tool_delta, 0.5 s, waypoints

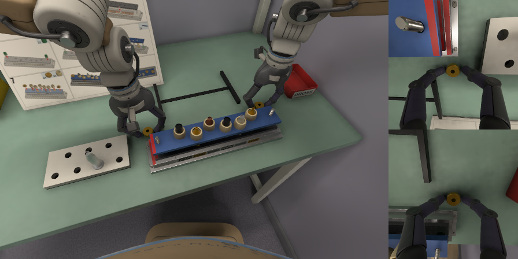R 193 405 368, 0 100 0, 96 0 28, 34, tips 0 -26 146, 0 25 147. L -125 404 276, 7 100 2, -95 7 -29, 33, tips 0 25 145, 0 -24 146. Base. Head 0 55. Camera 1281, 0 82 57, 100 0 0

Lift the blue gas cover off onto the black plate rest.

R500500467500501515506t500497500i500503500 L500498468500501515508t500504500i500497500 B500500500
